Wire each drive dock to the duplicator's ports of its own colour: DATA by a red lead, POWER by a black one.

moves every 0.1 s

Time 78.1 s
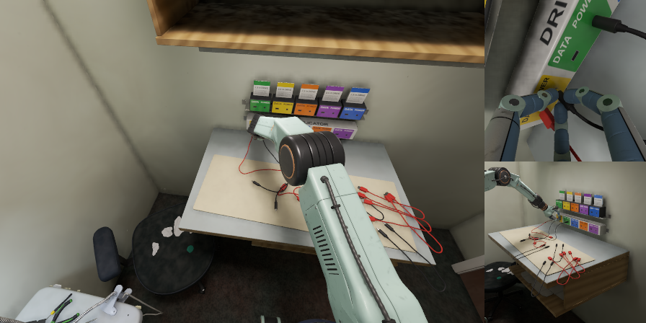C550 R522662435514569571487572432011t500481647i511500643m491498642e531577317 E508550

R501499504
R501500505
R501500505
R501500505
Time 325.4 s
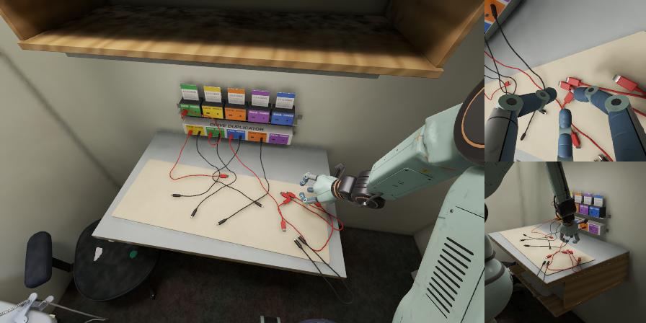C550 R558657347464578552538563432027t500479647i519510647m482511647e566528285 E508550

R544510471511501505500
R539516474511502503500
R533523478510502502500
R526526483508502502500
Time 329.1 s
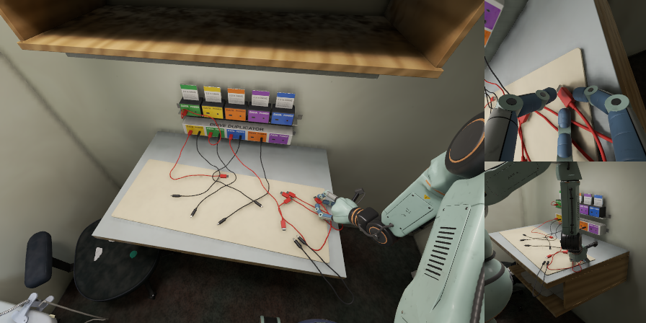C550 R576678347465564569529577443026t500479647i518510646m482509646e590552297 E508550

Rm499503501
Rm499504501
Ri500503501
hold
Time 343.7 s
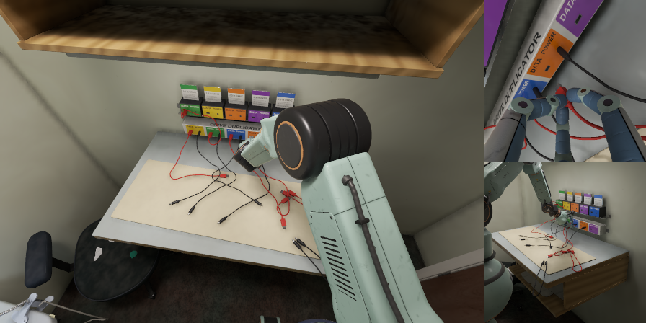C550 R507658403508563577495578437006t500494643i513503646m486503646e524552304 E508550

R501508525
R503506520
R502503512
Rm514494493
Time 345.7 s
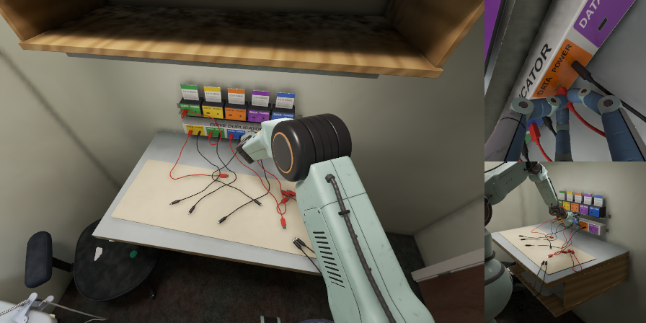C550 R509661417508560579493580440006t500495643i513504646m486504646e525562310 E508550

R502501506
Ri488494493
Rm513494493
Ri487493493
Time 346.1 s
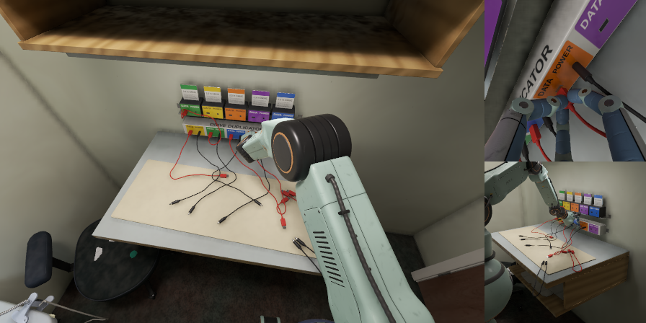C550 R509661417508560579493580440006t500495642i513504646m486503646e525562310 E508550

R501501505501500500500i486492492m514494492
R502502505503500503500t500502499i485492492m515494492
R502503505504501506500
R502503505504500505500i484492491m516493491
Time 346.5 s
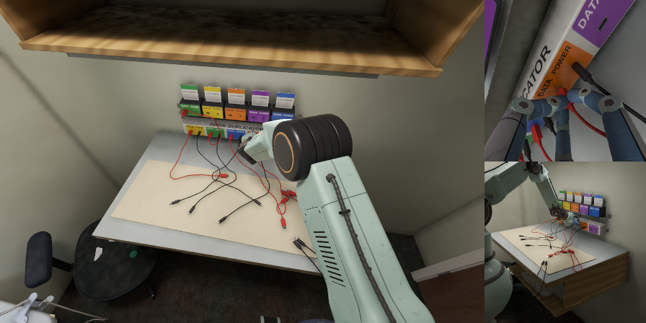C550 R509661418506558581490581443005t500496642i513504646m487504646e526562311 E508550

R501502505504500501500t500502499
R501500507499500493500i483491490m517492491
R500499508494501487500t500503499
R500499507493501491500i482491490m517492490
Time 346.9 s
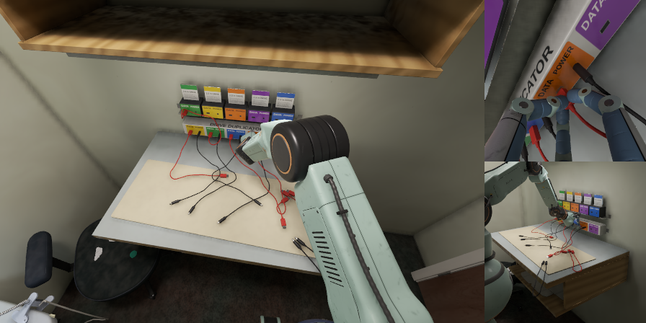C550 R509661418511559580496581441005t500496642i513504645m487503646e524563311 E508550

R501500507496500498500m518492490
R502502507503500505500i483490490m517493490
R503503506508500510500t500501500m517493491
R503503507505500506500i484491491m516493491
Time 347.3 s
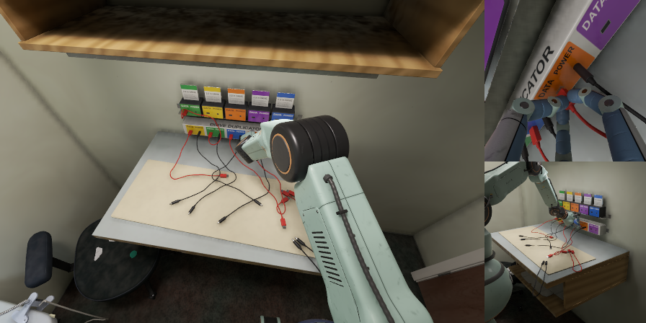C550 R509661418508558581492581442005t500497642i513504645m487504646e525563311 E508550

R502501508500500499500
R501500508498500497500t500501499i484494492m516494492
R501501508
Rt500501500i484494492
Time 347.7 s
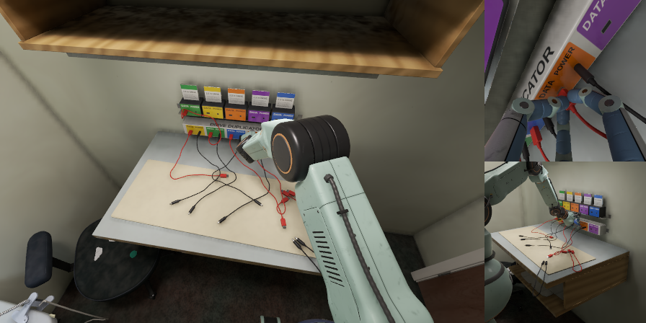C550 R509661419508559580493581441004t500497641i513504646m487504646e525563311 E508550

R501501507500500500500t500502499i482492490m518493490
Rt500503499i480491489m519492489
Ri481491489
Rt500502499
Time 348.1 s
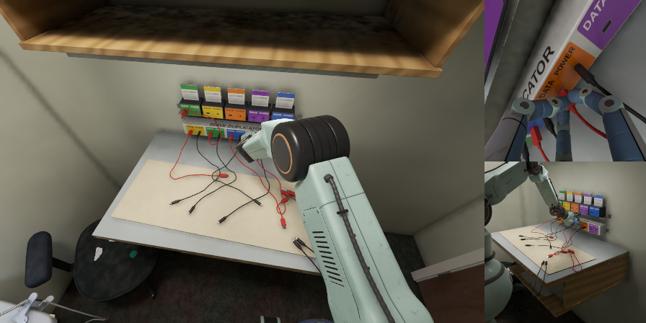C550 R509661419508559580493580441004t500498641i513505646m487504646e525563311 E508550

R502501507503500503500i482492490m519493490
R502502507505500506500t500501500m518493490
R502502507505500505500
R501502505503500501500
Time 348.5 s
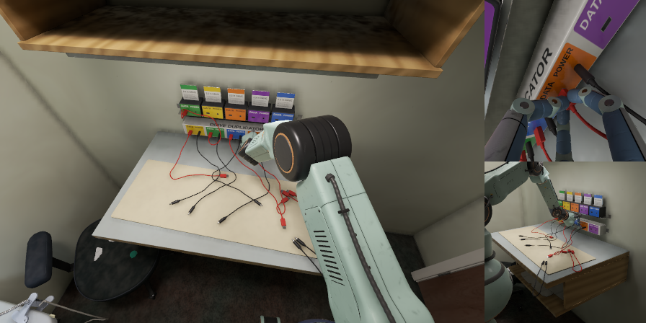C550 R509661419505556583489583445004t500497641i513504645m487504646e526563311 E508550

R500500506498501493500
R499499507494501487500i482493491
R499500506494500491500i483493491m517494491
R501500505496500498500
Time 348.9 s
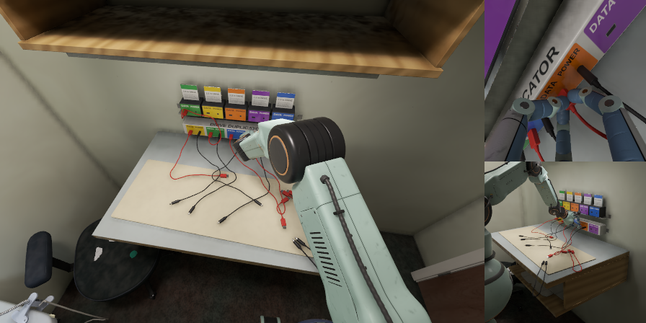C550 R509661419512560579498580439004t500497641i513505646m487504646e524564311 E508550

R502501505503500506500t500501500i484493491
R503502504508500510500t500500501i484493492m516495492
R502502505505500505500i485493492
R501501506499500499500
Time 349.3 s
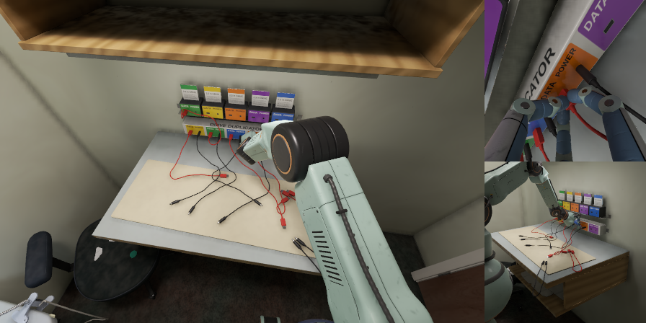C550 R509661419508556582492583444005t500497642i513504646m487505646e525564311 E508550

Rt500499500i486494493m515495492
R501501506499500499500t500498501i486495494m514495493
Ri487495494
Rt500500501i485494493m515495493
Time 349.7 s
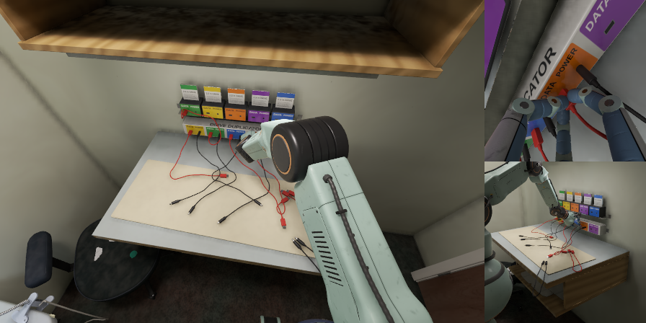C550 R509661419509558581493581442005t500496642i513504646m487504646e525564311 E508550

R501501506500500500500i485494492m516494492
hold
Ri486494493m515495493
R501501505t500499500i487495494m514495493
R501501503
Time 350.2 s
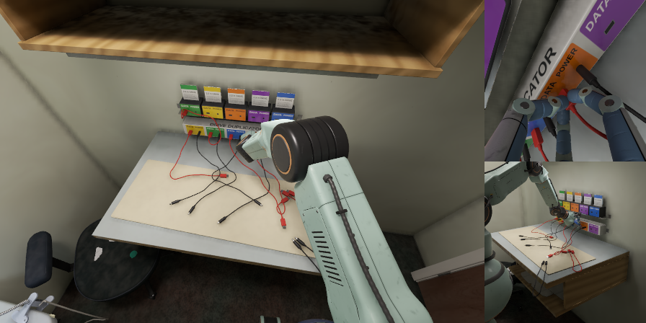C550 R509661419509559581493581442005t500496642i513504646m487504646e525563311 E508550

R500500501
R500500500t500501500i486494493m515495492
R500500499t500503499i484493492m517494491
R500500499i483494491
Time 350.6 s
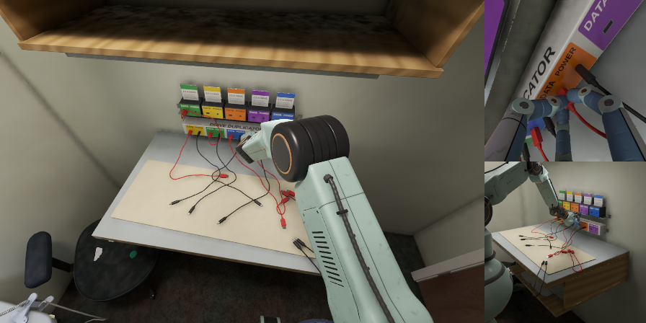C550 R509661418509558581493581442005t500496642i513503646m487504646e525563310 E508550

Ri484494492
R500500502t500502499i485495493m516496492
R501500504t500501499i486496494m515496493
Ri487496494m514497494
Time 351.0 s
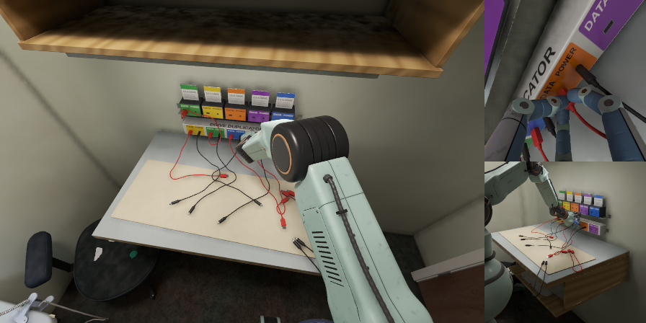C550 R509661419509558581493581442005t500496642i513504646m487504646e525563311 E508550

Rt500499500m513497494
Rt500501500m514496493
Ri486495493
Rt500499500i503502499m497502499
Rt500499500i510506498m490506498
Ri510506498m490506498
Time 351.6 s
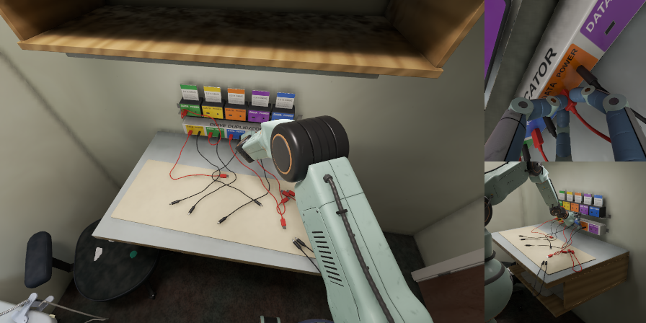C550 R509661419509558581493581442013t500495642i518506644m481507644e525563311 E508550

Ri511506499m488507499
Ri511505502m497502501
Ri512505506m501499502
Rt500501500i507502505m504498502
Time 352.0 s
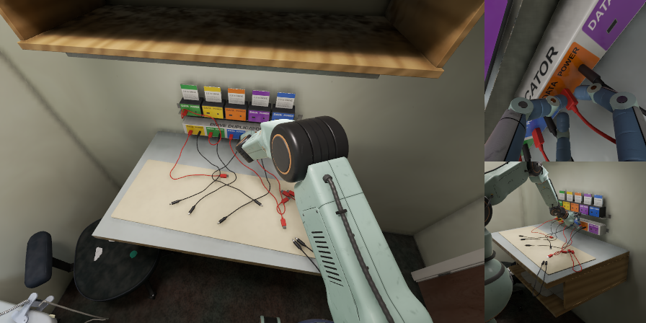C550 R509661419509558581493581442022t500495642i523510645m476510646e525563311 E508550

Ri503499504m503498501
Ri501498504
Ri500498503
Ri499497500
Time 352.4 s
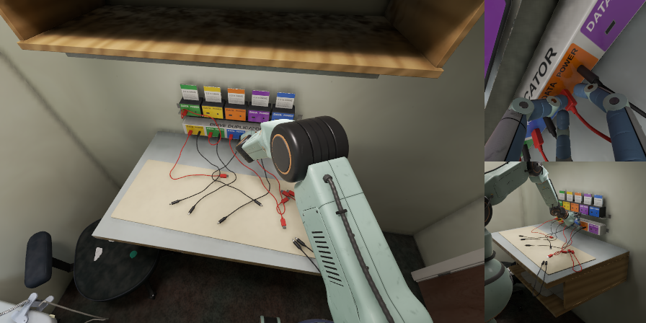C550 R509661419509558581493581442019t500495642i522508649m478509646e525563311 E508550

Ri497497496
Ri501501497
R500500500t500482505i498504499m503502501
R500498497t500478505i499504501
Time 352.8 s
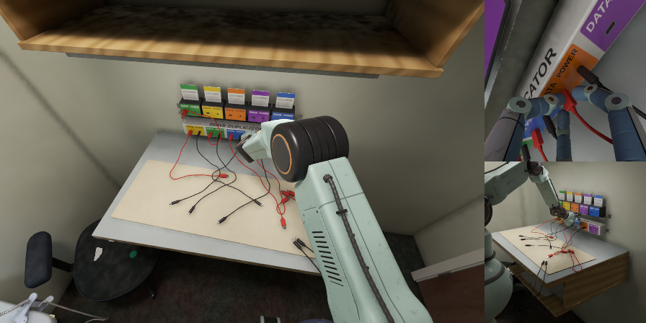C550 R509661419509558581493581442023t500486645i519508646m480510647e525563311 E508550

R499495492t500484503i499504501
R497489485t500496500
R496487479t500501500
R494485470t500502500
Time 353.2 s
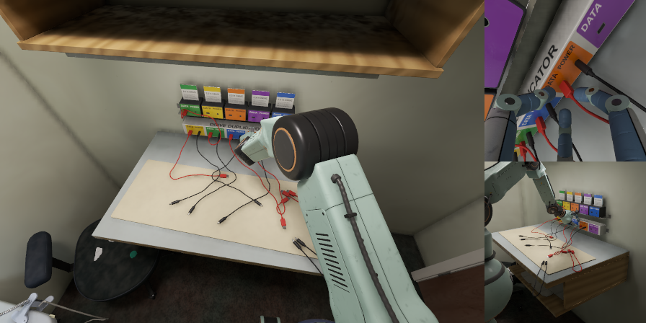C550 R508656412509558581493581442028t500477647i519511647m481511647e525557307 E508550

R492486462t500502500
R492489456
R492493456
R495497472
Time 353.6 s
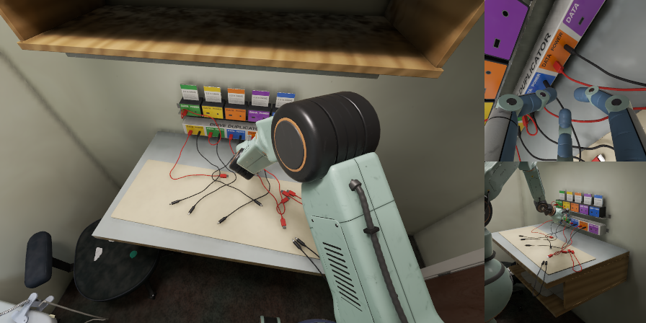C550 R504652394508558581493581442027t500479647i519511647m481511647e522546299 E508550

hold
hold
hold
R507501495495497497500
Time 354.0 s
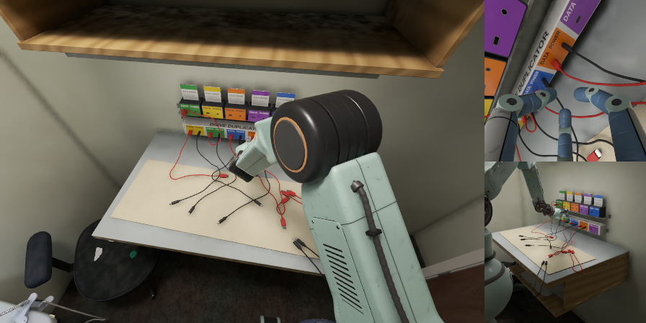C550 R504652393509559580494581441027t500479647i519511647m481511647e522545298 E508550

R515501489490493493500
R519501487488491492500
R519501487488491493500
R518502487489490494500
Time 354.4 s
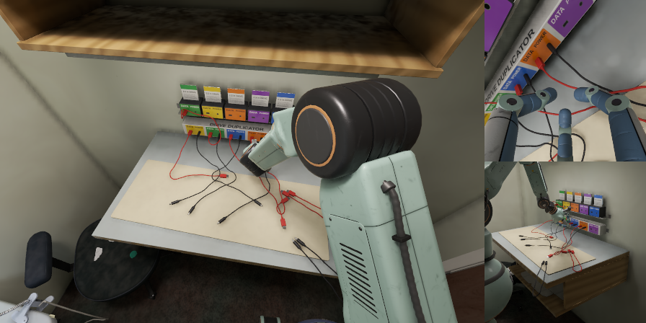C550 R512653387506571570511569429027t500479647i519511647m481511647e528539296 E508550

R519502486489489495500
R521502486489489496500
R522502485489488497500
R522503485490487498500
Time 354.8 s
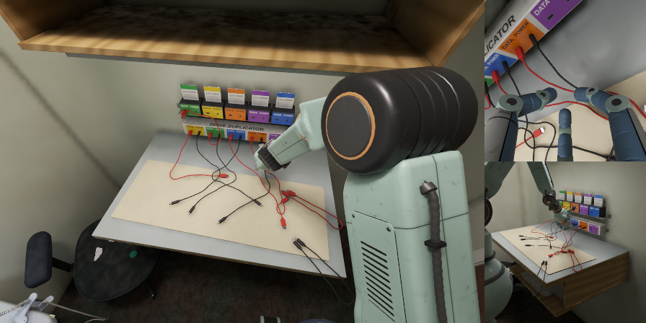C550 R520654380498581558528557422027t500479647i519511647m481511647e535535293 E508550

R523503484491486499500
R526504482491485501500
R528504480491484502500
R528504480493484503500
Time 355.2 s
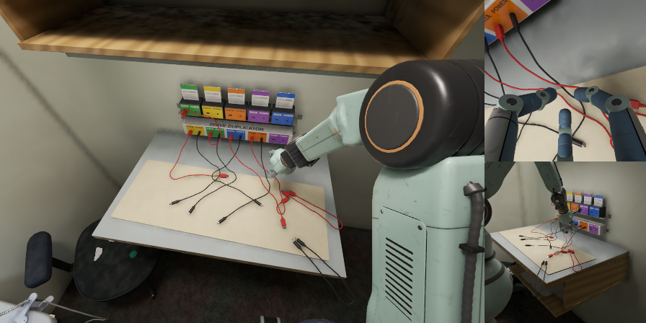C550 R531655372485587546545548424027t500479647i519511647m481511647e545532291 E508550

R527504480495484504500
R527505480497484506500
R527505480499485507500
R528507480502486508500
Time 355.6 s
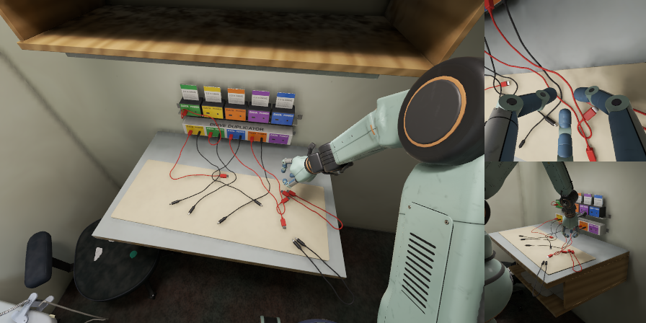C550 R542657363467586538556551435027t500479647i519511647m481511647e556531291 E508550

R527508481504487509500
R526512481505488510500
R524515482507490511500
R522519483509492511500
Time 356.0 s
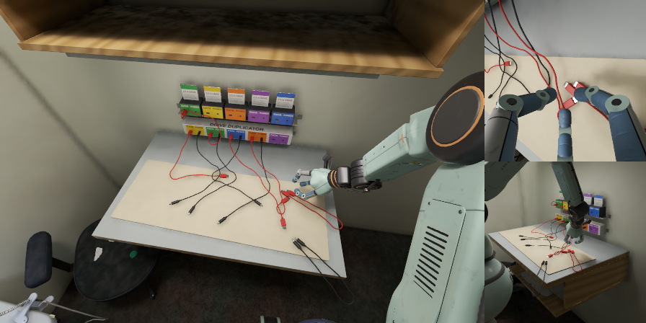C550 R552662355448576539557565450027t500479647i519511647m481511647e569536293 E508550

R520521485510493510500
R516521487509495508500
R513519490508497506500
R507512494
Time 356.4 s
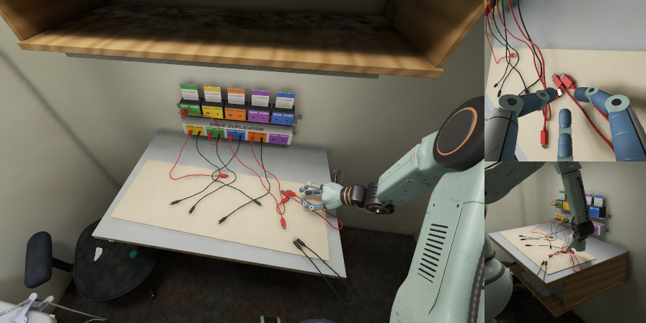C550 R559670350438565545552576462027t500479647i519511647m481511647e582547297 E508550

hold
R500500500500500500500
hold
R499500502
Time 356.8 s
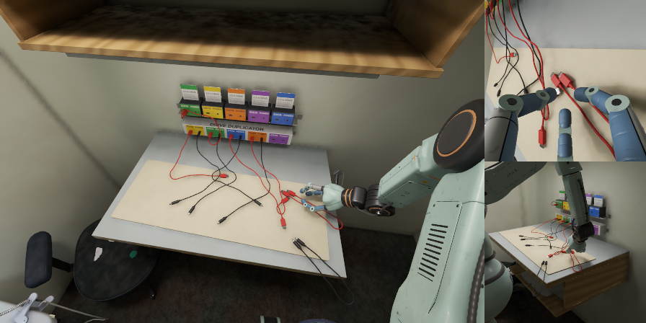C550 R559670350438564545552577462027t500479647i519511647m481511647e583548298 E508550

R492501508
R485502514500499500500
R483505516
R485507515
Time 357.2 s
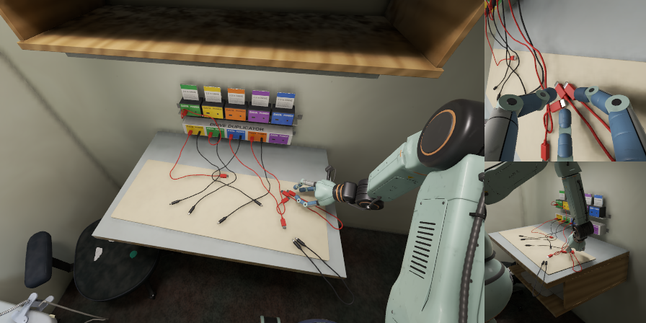C550 R553672356437564544552577463027t500479647i519511647m481511647e580550300 E508550

R490508511
R493508507500500500500
R497508503
R499507501
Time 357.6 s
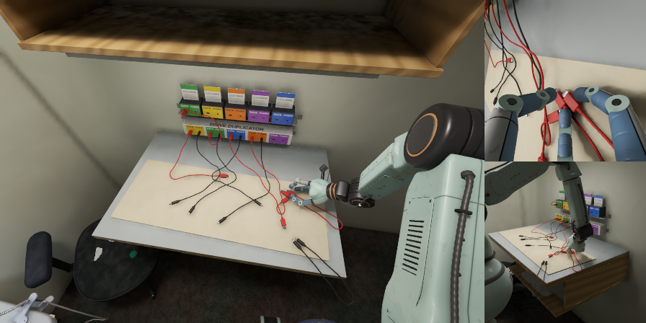C550 R550675359437564544552577463027t500479647i519511647m481511647e578553304 E508550

R500504500500501500500
R501502501500503500500
R503501502500507500500
R504501503500510500500m501500499
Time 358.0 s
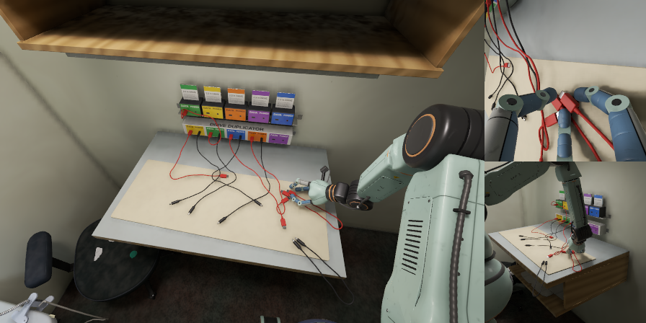C550 R551676360441564548550577459027t500479647i519511647m481510647e578554304 E508550

R503500504500511500500m501501499
R503500504500510500500
R501501502501506500500m501501500
R500503500m501501500
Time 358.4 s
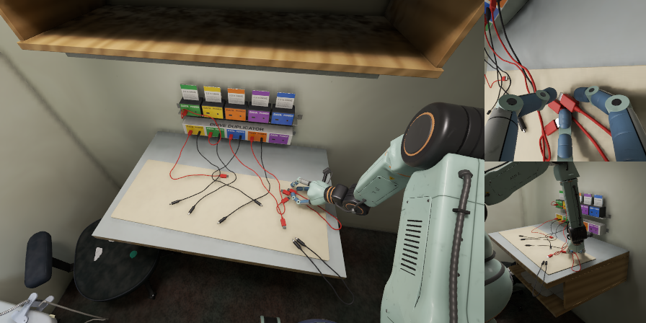C550 R552677361447564555544577454027t500479647i519511647m482510646e576553304 E508550

R499504499
R499505500
hold
R500502501m499504502
